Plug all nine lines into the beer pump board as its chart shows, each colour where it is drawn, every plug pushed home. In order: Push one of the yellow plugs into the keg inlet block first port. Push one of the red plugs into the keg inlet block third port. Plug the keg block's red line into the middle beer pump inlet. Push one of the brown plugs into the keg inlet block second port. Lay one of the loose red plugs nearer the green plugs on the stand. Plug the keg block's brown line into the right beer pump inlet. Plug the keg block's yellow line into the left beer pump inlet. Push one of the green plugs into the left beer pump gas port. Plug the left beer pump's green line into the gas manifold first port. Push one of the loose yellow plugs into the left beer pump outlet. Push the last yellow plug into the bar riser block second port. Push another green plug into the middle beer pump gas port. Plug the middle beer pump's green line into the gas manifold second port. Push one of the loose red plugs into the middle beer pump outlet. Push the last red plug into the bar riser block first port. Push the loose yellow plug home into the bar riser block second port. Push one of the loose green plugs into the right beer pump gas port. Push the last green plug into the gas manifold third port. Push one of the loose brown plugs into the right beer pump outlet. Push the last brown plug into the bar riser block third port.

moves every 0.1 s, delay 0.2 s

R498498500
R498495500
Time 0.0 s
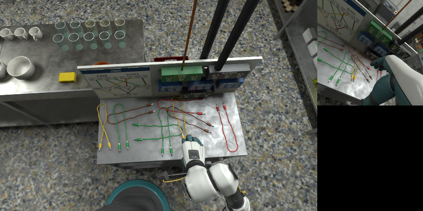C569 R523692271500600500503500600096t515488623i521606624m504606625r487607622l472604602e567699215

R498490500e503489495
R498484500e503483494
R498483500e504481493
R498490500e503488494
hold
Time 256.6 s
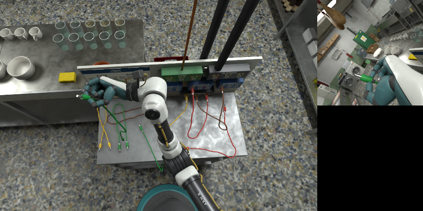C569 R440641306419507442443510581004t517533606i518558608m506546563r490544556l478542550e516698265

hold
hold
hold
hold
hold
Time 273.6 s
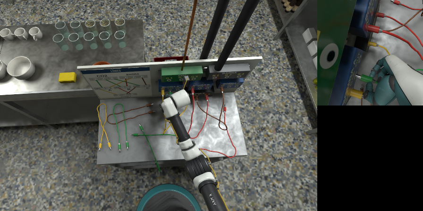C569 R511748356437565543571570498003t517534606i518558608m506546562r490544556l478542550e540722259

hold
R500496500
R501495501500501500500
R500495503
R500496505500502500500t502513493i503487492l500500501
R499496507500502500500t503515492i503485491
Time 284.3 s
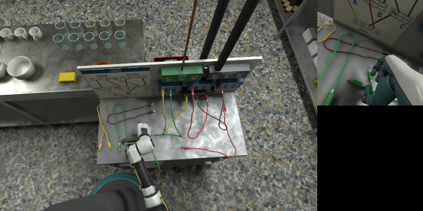C569 R468780311477597500502500600013t517527607i517567608m506543574r490540566l479539560e495742209

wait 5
R499498500
hold
hold
hold
R498506501
R496514501500499500500
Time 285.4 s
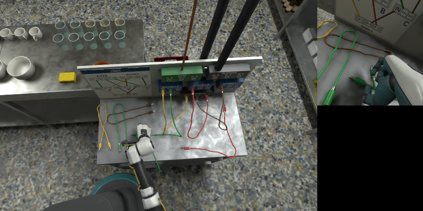C569 R468782311477597500502500600013t517527607i517567608m506543574r490540566l479539560e494743208

R495519502
R494519502
R494517502
R492515500
R494510500
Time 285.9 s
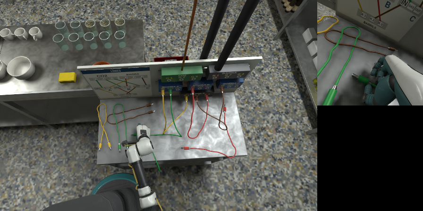C569 R466790312477597500501500600013t517527607i517567608m506543574r490540566l479539560e488745208

R495506499
R498502500
hold
R499502500m500501501
Rt500504500i500495500
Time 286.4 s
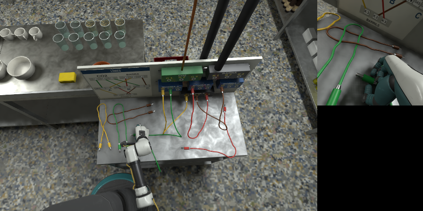C569 R464793312477597500501500600013t517527606i517567608m506543574r490540566l479539560e485746208

hold
Ri501495500
Ri501495500
Rt500498501i501495500
Ri500495500
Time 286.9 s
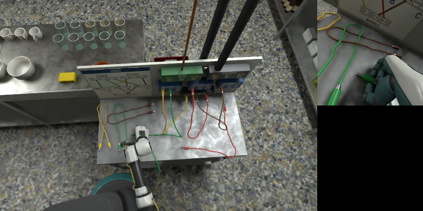C569 R464793312478597501501499600007t518531606i518561608m506544574r490540566l479539560e485746208

Rt500503499i500497498m500500499
Rt501513495i502490494m500500497r500501498l500500498
Rt502521490i503484489r500500497l501500497
Rt502521488i504482487m500500497r500500497
Rt503522488i504480487m500500497r500500497l501501497
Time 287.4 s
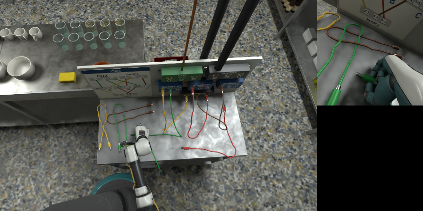C569 R464793312478597501501500600002t518533605i519558607m506544572r490541564l479539558e485746208

Rt503521489m500500497r500500497
Rm500500497r500500497l500500498
Rm500500497r500500497l500500498
hold
Rm500500497r500501497l500501498
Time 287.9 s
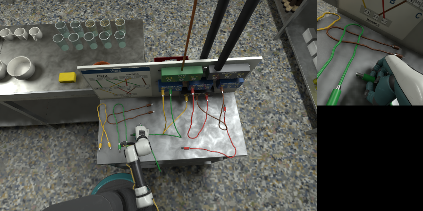C569 R464793312477597501501499600001t517535605i518558607m506544567r490540559l479540554e485746208

hold
hold
R501486500m500501498r500501499l500501499
R504469502499502500500
R506451504498507499500t503518489i504480487r499501499l500501499
R508443504496512499500t503515492i504483490r499501499l500501499
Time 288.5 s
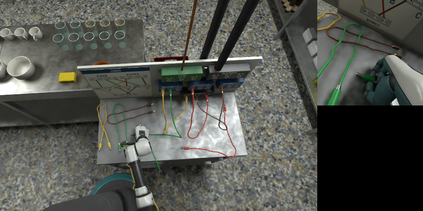C569 R465790312477597500501500600002t517535605i518558607m506545563r490542557l478541552e487746208

R511439504494519497500t503517491i504481489
R514438504493523496500t503519489i504479486
R515436501492525496500t503520488i505479485r500501500
R516433499493525498500
R520433499496524501500
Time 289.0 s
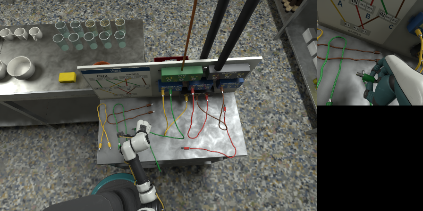C569 R471763314481598499528507596002t517535605i519558608m506545563r490543556l478542551e490743219

R524435501499523503500
R529439503502520503500
R531443504503518503500
R534447509504519503500t503517491i504481487
R536450515505522504500t502513494i503484490m500501498r500501499l500500499
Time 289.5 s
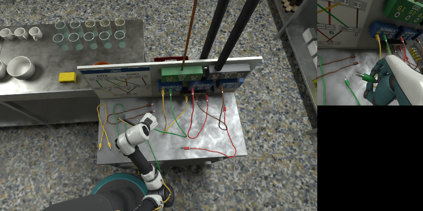C569 R482733315478597504561511579002t517535605i518558608m506545563r490543556l478542551e509727234

R536458522506525505500t501508496i502488493
R536466527507526506500t502508497i502489494m500500499r500500499
R534479531508526508500t502509496i503488493m500499501l501500500
R533488533508526508500t502512494i503486491l501500501
R530497534507526509500t502514493i500483489r500500501
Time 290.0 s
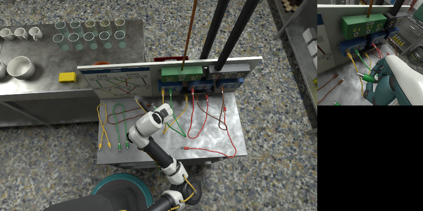C569 R500713324474594522585511551003t518534606i520558608m507546561r490544555l478542550e522709241

R524505533505524509500t502517491i500482487
R514513533502521508500t503519489i504480486
R504519533500518507500t503521488i504479485
R495519531498513504500
R490517527498507502500
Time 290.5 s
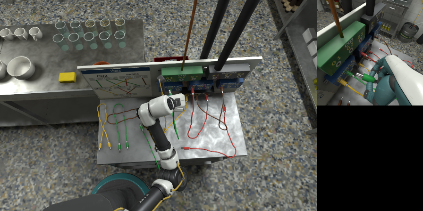C569 R512715342472588540596523516002t517534605i518558608m507545562r490544556l478542551e504716256

R490510517499503500500
R494504507t504519489
Rt503517491i504481487
Rt503513494i503485491r500500499l500500499
Rt502509497i502489494m500501499
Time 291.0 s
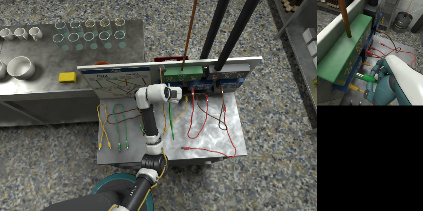C569 R510721351474588540596526506002t518534605i519558608m507545562r490544556l478542551e493718263

Rt501508497
Rt501509496m500500501l500500501
R498498498
hold
hold
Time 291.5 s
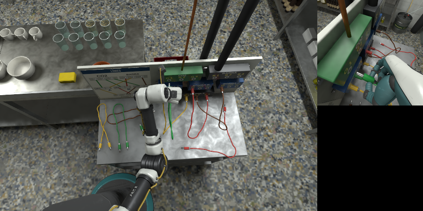C569 R510721351474588541596526506003t518534606i518558608m506545562r490543555l478542550e492718263

R499498498
hold
hold
hold
hold
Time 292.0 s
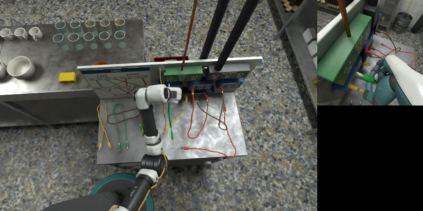C569 R509721351474588541596526506003t518534606i518558608m506545563r490543555l477542551e492718263

hold
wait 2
R500500507497500500500
R500501514494500500500
R499500513
R498499506t501512494i503487492r500500501
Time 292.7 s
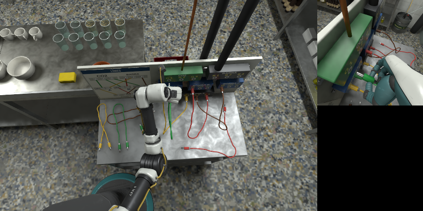C569 R510721353474589537596526505003t518534606i518558608m506545563r490543555l477542551e489716266

R499498501t501509495i502489493
R499497500
R499497502t501509496
R499497504
hold
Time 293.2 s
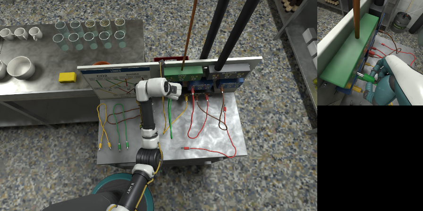C569 R510721356474590536596526505003t518534606i518558608m506545563r490543556l478542551e487714269

R499498501
Rt501510495i502488493
Rt501513493i503486491
Rt502515492i504484489
Rt502517491i504482488
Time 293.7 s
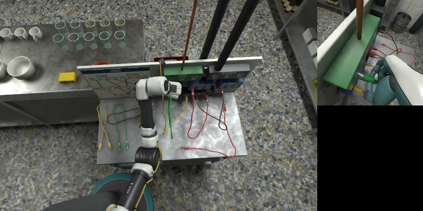C569 R510722357474590536596526505003t517534606i518558608m506545563r490543556l478542551e486713269

R499497499501500500500t503520488i505480485
R499495499503501500500t503521488i505479485
R499494499505502500500
R499493499506502500500
R499494499506501500500
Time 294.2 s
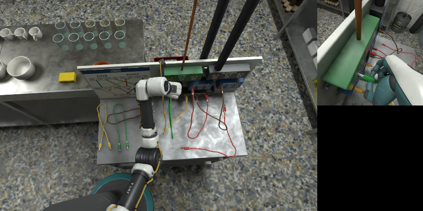C569 R510721357474588539596526504002t517535605i518558607m506545563r490543556l478542551e487714268

hold
hold
hold
R499494500500501500500
R498493501
R498494503500502500500
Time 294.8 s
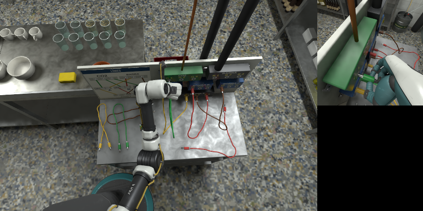C569 R510721357474586543596526504002t517535605i518558608m506545563r490543556l478542551e488715267

R497495505
R497495507500502499500
R496495509500503499500
R496495511500504499500
R495494511500503500500
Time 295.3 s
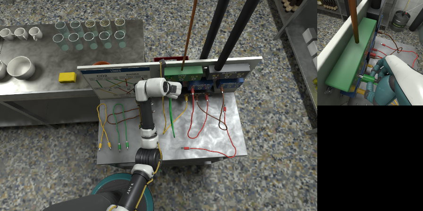C569 R510720359477587543597526500002t517535605i518558608m506545563r490543556l478542551e485713270

R495494513500502500500
R495495513500502500500t505521488i505477484
R495494513
hold
R496495504502498499500
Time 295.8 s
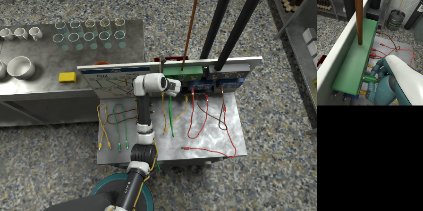C569 R510720361479588543596526494001t514536605i518559608m506545563r490543556l478542551e481710274

R497495498502496500500
R498496496502496500500
R498496497501497500500
hold
hold
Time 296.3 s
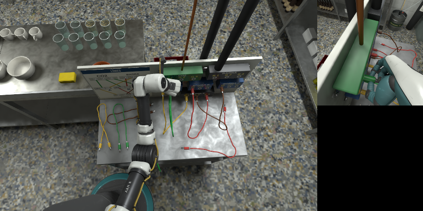C569 R509720361477587544596526498001t515536605i518559609m506545563r490543556l478542551e483713271

hold
Rt504515492i504483488m500499502r500499501l501499502
Rt503503499i501496496m500498507r500499504
Rt502493501i500506499m500500508r500498505l501497507
Rt501491502i499507499m500501507r500498508l500498504
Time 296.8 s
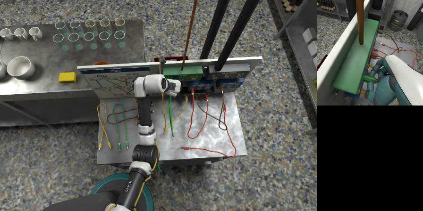C569 R509720361477587544596526498001t516536605i518559609m506544564r490543557l478542552e483713271

Rt501491502i499506499m500500503
Rt500497500i499504499m500499504r500499503l501500502
Ri500501500r500500501
R500496497i500499500r500500501
R504487492l500500502
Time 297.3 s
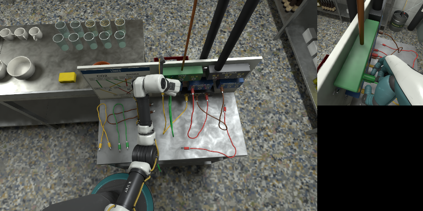C569 R509719361477587544597526499014t517527607i517568607m507543573r490540565l479539558e483712271

R509475484500501500500l500500501
R517463473502502501500
R520457464505501502500
R514461460509496502500
R500471461510488501500
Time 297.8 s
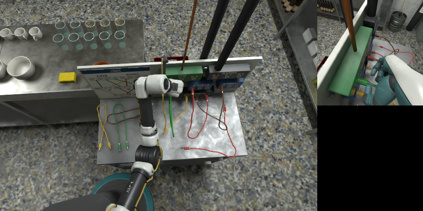C569 R514709354477586546596527497013t517527606i517567607m507543575r490540566l479539559e493711268

R477488471508477500500
R457501483505469499500
R445512493503464498500
R442515498504464498500
R444517499505464499500
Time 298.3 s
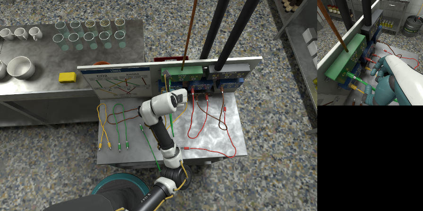C569 R506702341462580547592525530013t517527606i517567607m507543575r490540566l479539559e518708248

R445518498507464499500
R446517495508464499500
R446517493510465499500
R447516491512466500500
R448518490514466500500
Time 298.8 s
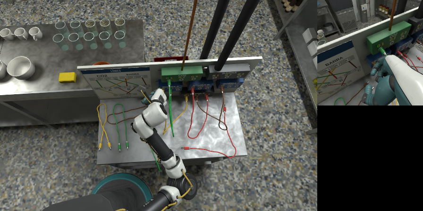C569 R480710338443578526559517579013t517527606i517567607m507543575r490540566l479539559e520712241

R450521488515467499500
R452524487516468498500
R454531486514470496500
R455539485510471494500
R456547484505471492500
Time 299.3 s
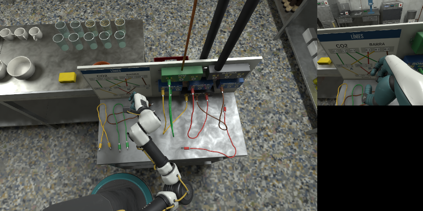C569 R456720332436576510509494599013t517527606i517567607m507543575r490540566l479539559e513724235

R457550483501470490500
R457550481499468489500
R458547479498466489500
R461541478498466490500
R463536477498465491500
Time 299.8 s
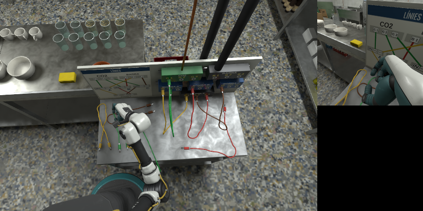C569 R434747321451585481453493588013t517527606i517567607m507543575r490540566l479539559e486739238

R466531477499465494500
R468529478500465496500
R471528479500466498500
R473529480500468499500
R477533482500472500500
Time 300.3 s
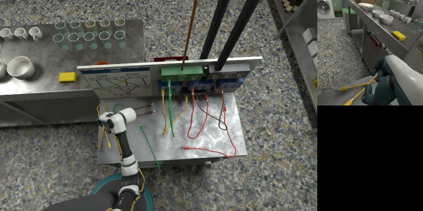C569 R420762311475588460415500552013t517527606i517567607m507543575r490540566l479539559e461741244

R481537484500477501500
R488536488500485501500
R494532492501492501500
R498520496501497500500
hold
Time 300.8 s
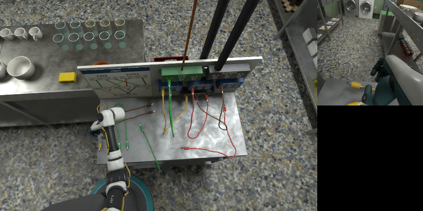C569 R412779303492588452401499516013t517527606i517567607m507543575r490540566l479539559e450739247

R499499499
hold
hold
hold
hold
